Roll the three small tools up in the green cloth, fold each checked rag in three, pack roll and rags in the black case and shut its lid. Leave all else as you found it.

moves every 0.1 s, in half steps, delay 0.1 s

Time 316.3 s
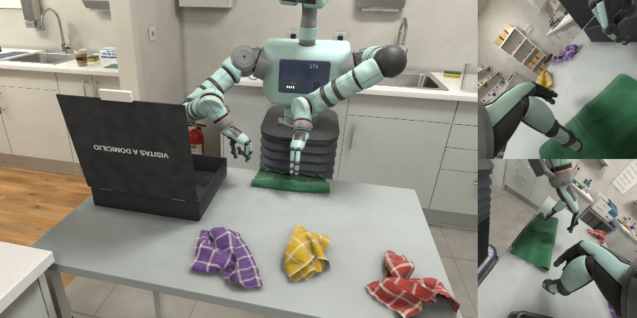C526 R500624518503599513585504448018t513518604i513561605m505536562e449606584 L543627508497599487520514597081t513510603i518411604m503414605e607545517

Lm500496500
L502500502t500495501i500506501m500505500
L502502502t500490501i500511501m500511500
L500506500502500500500t500494502i500504501m500503500
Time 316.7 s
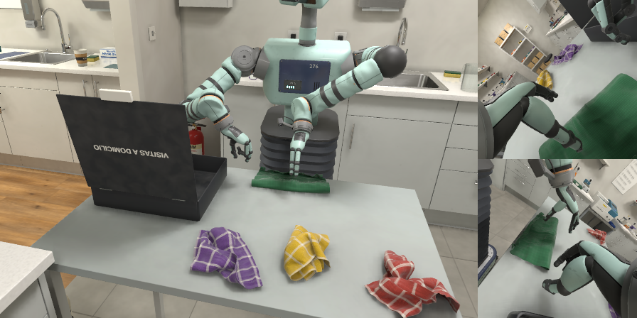C526 R500624518503599513585504448018t513518604i513561605m505536562e449606584 L543628508497599487520514597075t513505604i518418606m503417605e607545517

L500510500t500483502i500510501m500504500
L500512500504500498500t500497500i500500499m500504500
L500516500506500498500t500501499i500500499m500504500
L500520500506500500500t500504499i500499499
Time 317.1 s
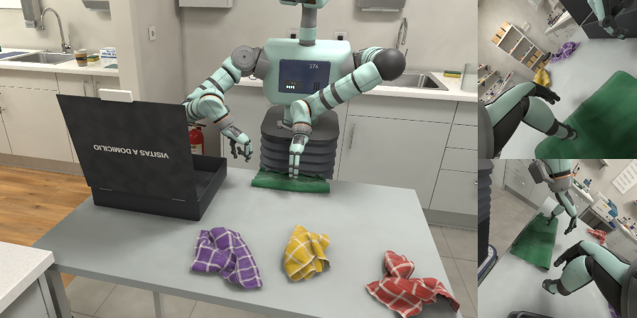C526 R500624518503599513585504448018t513518604i513561605m505536562e449606584 L542631508498599490520510597063t513498605i518422606m503422605e606548517

L500520498504500500500t500493500i500504500m500504499
L500520500506500498500t501478499i499514500m500509499
L500520500506500498500t500502499i500499500m500499500
L500520500506500498500t500508499
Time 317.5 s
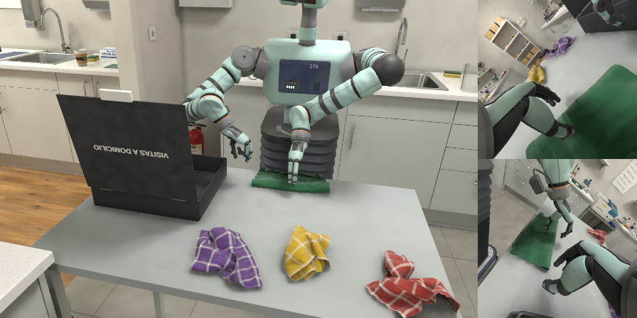C526 R500624518503599513585504448018t513518604i513561605m505536562e449606584 L542637507499600494521506598046t513487605i517429606m503427605e606552516

L500520500506500500500
L502518500504500500500e494512500
L502514500504500500500
L502510502504500500500
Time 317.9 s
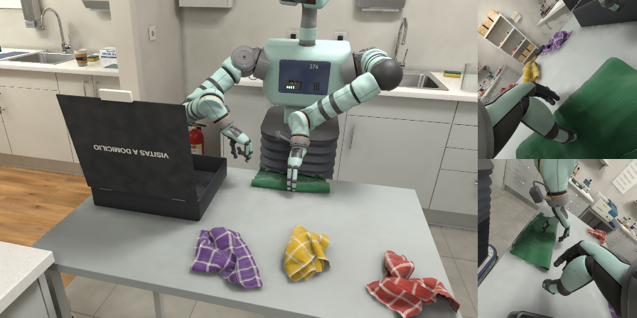C526 R500624518503599513585505448018t513518604i513561605m505536562e449606584 L541641507500600498521502598063t513498605i518422606m503422605e605554516

R502496502 L502508502
hold
L502500502500500498500
hold
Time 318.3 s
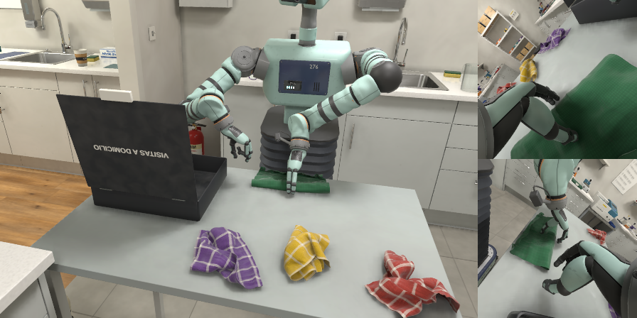C526 R500624518503599513585504448018t513518604i513561605m505536562e449606584 L541643507500600500520500598064t513498605i518422606m503422605e605556516

hold
Lt500497500i500501500m500503500
Lt500492500i500506500m500508500
Lt500488500i500510500m500512500
Lt500489500i500510500m500512500
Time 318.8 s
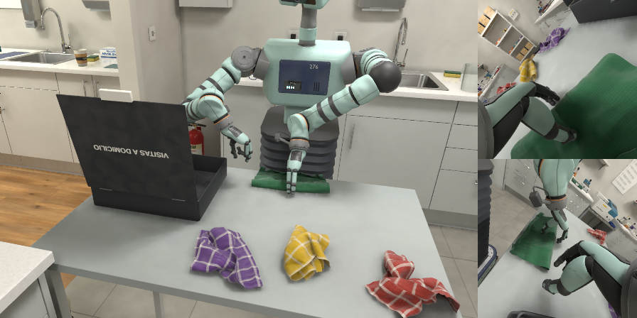C526 R500624518503599513585504448018t513518604i513561605m505536562e449606584 L541643507500600500520500598054t513494605i518426606m503427605e605556516

Lt500489500i500510500m500512500
Lt500490500i500511500m500507500
Li500506500m500506500
Lt500502499i500507499m500500499
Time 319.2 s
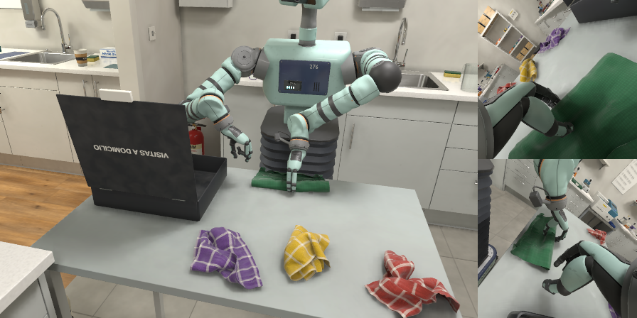C526 R500624518503599513585504448018t513518604i513561605m505536562e449606584 L541643507500600500520500598035t513485605i518437606m503437606e605556516

Lt500495499m500504499
Lt500490498i500508498m500505498
hold
hold
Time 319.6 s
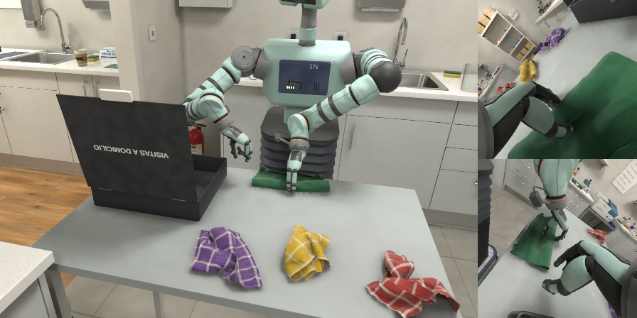C526 R500624518503599513585504448018t513518604i513561605m505536562e449606584 L541643507500600500520500598035t513487605i518440605m503439605e605556516

Lm500504500
hold
hold
hold
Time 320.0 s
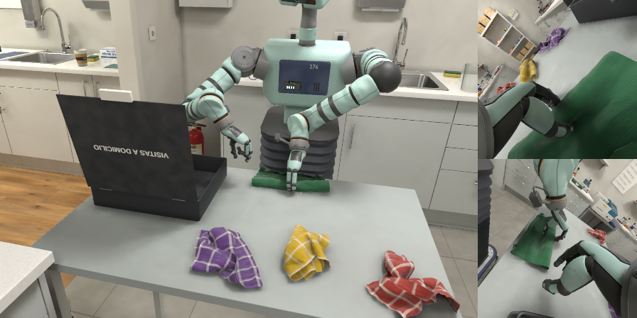C526 R500624518503599513585504448018t513518604i513561605m505536562e449606584 L541643507500600499520500598035t513487605i518440605m503439606e605556516

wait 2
L502494500502500500500
L502488500504500500500
L502484502506500500500
L502482502506500498500m500503499
L502480498510500497500
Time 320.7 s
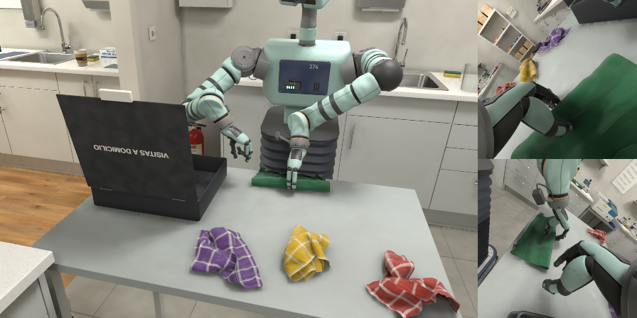C526 R500624518503599513585504448018t513518604i513561605m505536562e449606584 L541641507501600503520497598028t513482604i518442605m503441605e606553516

L502480494516500497500i500504500m500502500
L500480494518500497500t500497500m500502500
L500480494520500497500i500502500m500502500
L500480492522500495500t500502501i500497501m500500501
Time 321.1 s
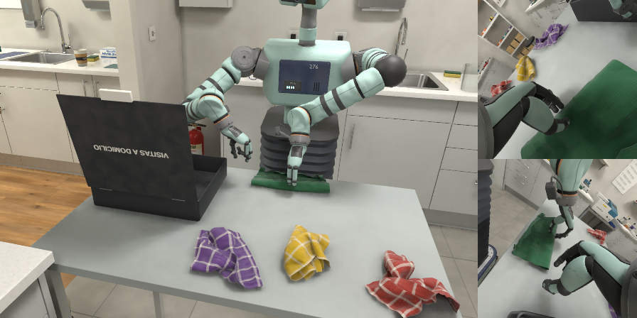C526 R500624518503599513585504448018t513518604i513561605m505536562e449606584 L541637506504599515520485597018t513476603i518447605m503444605e608550516

L500482492520500495500m500499500
Lm500499500
hold
hold
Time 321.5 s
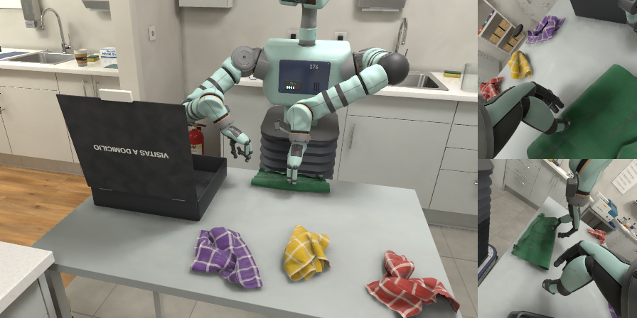C526 R500624518503599513585504448018t513518604i513561605m505536562e449606584 L541634505506596526520473594022t513478604i518444605m503443605e609550516

R504496502498504500500 L506496502t500502500i500498500m500498500
R506498500498510502500 L510494503496500502500
R510498501498516502500 L514494501494500502500
R512498501496520502500 L518494501494500502500
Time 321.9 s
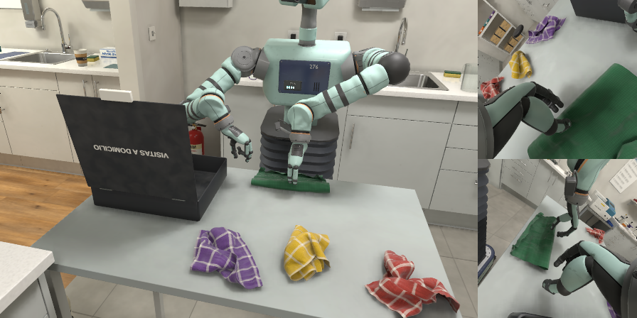C526 R501624518503599512582504443018t513518604i513561605m505536562e449607585 L542634505505597524520475595025t513479604i518442605m503442605e611549516

R514498501494524504500 L522492503492500502500
R516498501492528504500 L524490503490500501500
R516500499492530504500 L526490502488500503500
R516500499494530504500e512518505 L526492504488500503500
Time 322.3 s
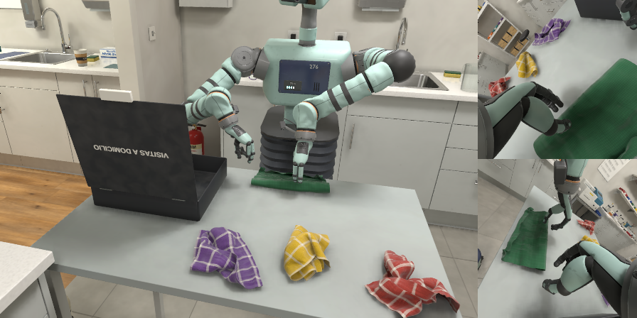C526 R503624517503600507569503428018t513518604i513561605m505536562e450609587 L546633505504598518520482596025t513479604i518442605m503441605e615547516

R518498501494530504500 L526492504490500501500
R516500501492532504500 L526492502490500501500
R516502499492532504500 L526492502490500503500
R518504501494530502500 L524494503490500501500
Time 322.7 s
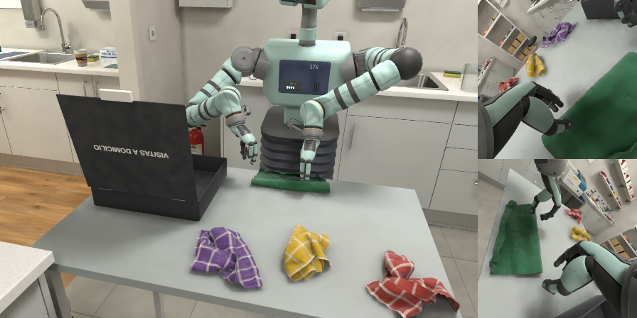C526 R507625517501600501549500413018t513518604i513561605m505536562e452612587 L552632505502600509521491597025t513480604i518442605m503441605e620546516

R518506501496530502500 L524496503492500502500
R518508499496532500500 L522498503492500502500
R518508499496532500500 L522500503492500502500
R518508501496530500500e532526496 L520500505494500502500
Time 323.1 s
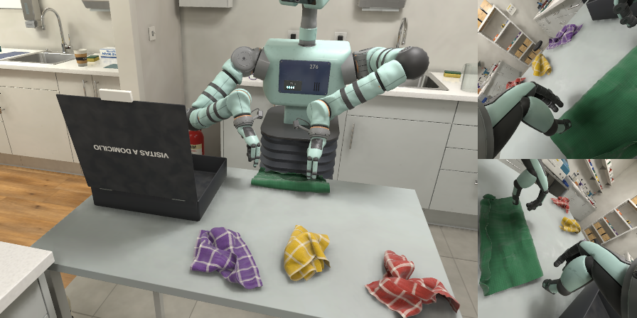C526 R510627516500600497527497404018t513518604i513561605m505536562e457616587 L557631505500600502521498598025t513480604i518442605m503441605e623546516

R518510501496530500500 L520500503494500502500
R520510501496532500500 L522500503492500502500
R520510501494532500500 L522498503492500502500
R518508501496530500500 L520498505492500502500e512500501
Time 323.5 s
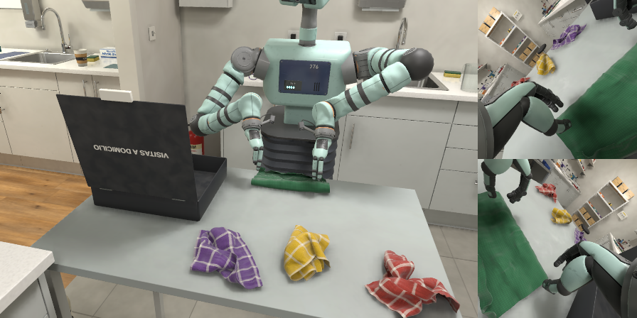C526 R514630516500600494503494400018t513518604i513561605m505536562e465622586 L561632505499600497521503598025t513480604i518442605m503441605e627547516

R514508501496526502500 L518500505e504500502
R512506501496522502500 L514500503496500500500
R510504501498516500500 L510498503496500500500
R508502502498512500500 L508498502
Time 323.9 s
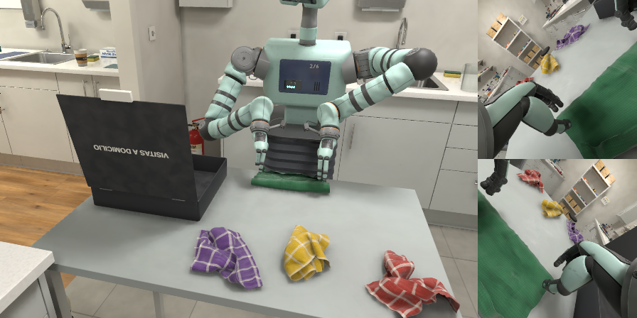C526 R517632516498600491484491402018t513518604i513561605m505536562e473626586 L565632506498600493521508598025t513480604i518442605m503441605e629547516

R504500502 L504498502498498500500
R502498502500502500500 L502498502
hold
hold
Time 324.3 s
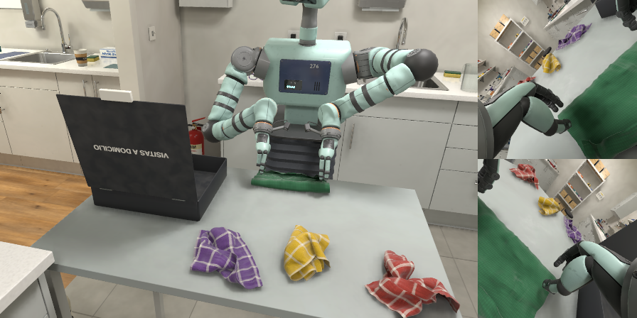C526 R518632516498600491479491403018t513518604i513561605m505536562e474627586 L565632506499600492520509598025t513480604i518442605m503441605e629547516

hold
hold
hold
L498496502
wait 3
Rt500499501i500501501m500500501
Rt499493501i500508501m500500507
Rt499483501i501515501m499511528
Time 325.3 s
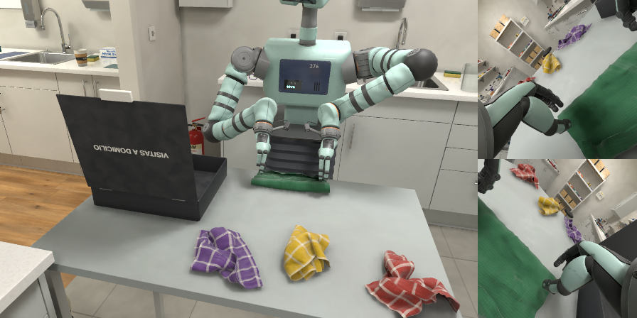C526 R518632516498600491480491403020t513517605i513562606m505536563e474627586 L565632506499600492520509598025t513480604i518442605m503441605e629547516

Rt500476499i503520500m498535540
Rt500479498i502519498m498546533
Ri504512498m500538514
Rt500494498i503506498m500524501
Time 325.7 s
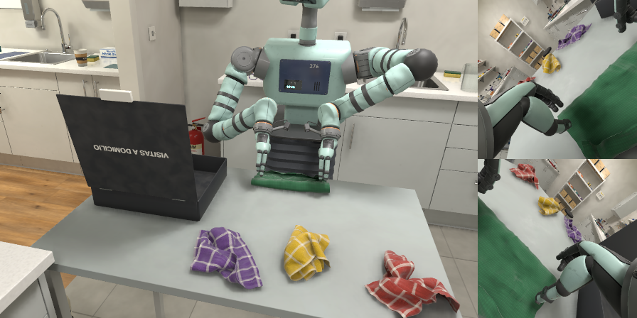C526 R518632516498600491480491403074t512493604i515585605m503573606e474627586 L565632506499600492520509598025t513480604i518442605m503441605e629547516

Rm500512499
hold
Rm500502500
hold
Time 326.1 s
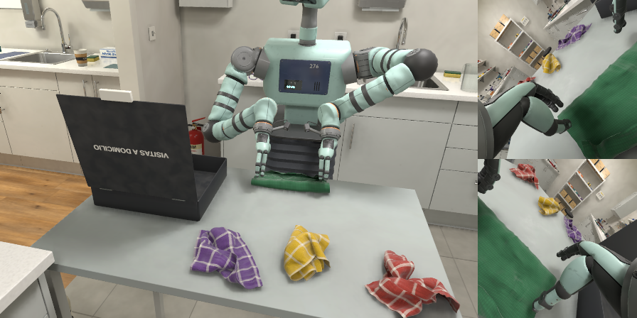C526 R518632516498600491480491403081t512490603i518586605m503590605e474627586 L565632506499600492520509598025t513480604i518442605m503441605e629547516

Rt500503501i500501500m500499500
R500498502t500512502i500495500m500493500 L500498502
R500500502t500517501i500490500m500488500 L500500502
R500502502i500489500m500488500 L502502502
R500502502t500511500i500490500m500488500 L502502502
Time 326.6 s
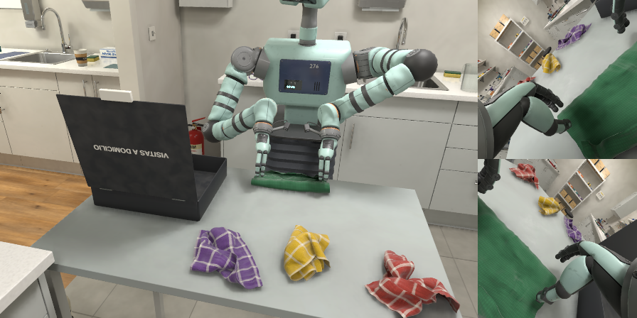C526 R518633516498600491480491403060t513505604i518576606m503579605e474627586 L565633506499600492520509598025t513480604i518442605m503441605e629547516

R500504502t500512500i500489500m500488500 L500504502
R500506502t500513500i500490500m500488500 L500506502
R500506502t500506500i500490500m500488500 L500506504
R502506502t500503500i500494500m500495500 L500508504
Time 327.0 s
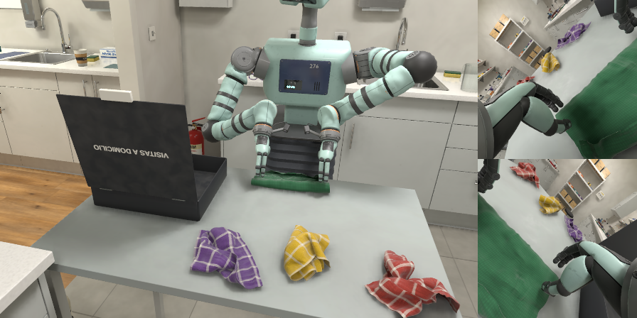C526 R518635516498600491480491403034t512517605i518564606m503564605e473627587 L565635506499600492520509598025t513480604i518442605m503441605e628549516

R502506502t500503500i500495500m500495500 L502508502
R500506502m500496500 L502506500
R500506502t501505499i500494499m500497499 L500506502
R500506502t501500500i500499500m500499500 L500506502
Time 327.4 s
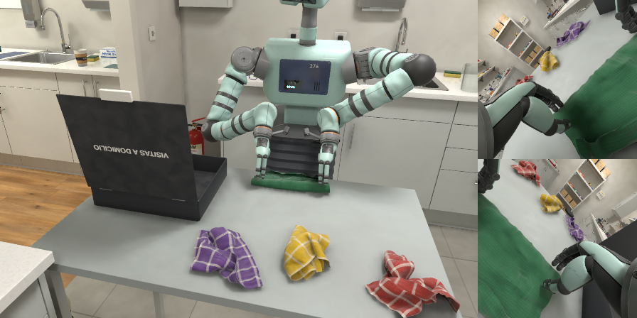C526 R518637516498600491480491403026t513520604i518558606m503559605e473627587 L565637506499600492520508598025t513480604i518442605m503441605e628551516

R500506502t500501500 L500506502
R502506502t500499500 L500506502
R502506502 L502506502
R500506502 L502508502
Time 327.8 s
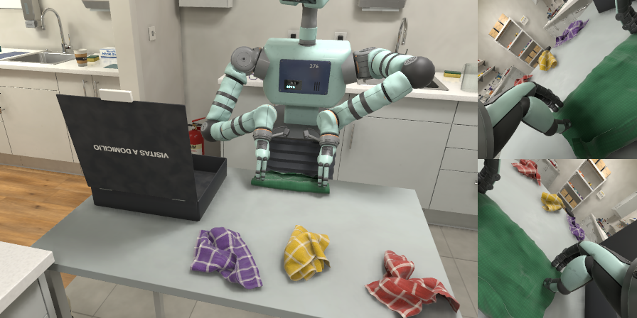C526 R518639516498600491480491403026t513520604i518558606m503559605e472627588 L565639506499600492520509598025t513480604i518442605m503441605e628553516

R500508502 L500508502
R500508502 L500506502
R500506502 L500506502
R500506502 L500506502
